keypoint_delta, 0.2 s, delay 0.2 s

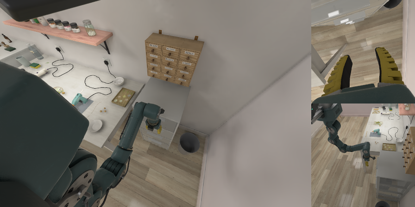R -12 669 265, 1 100 1, 92 -1 -38, 59. Base. Head 113 54. Camera 1566, 0 81 58, 100 0 0

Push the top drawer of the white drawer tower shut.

R495467488503500497495500500 B500500500 E500500
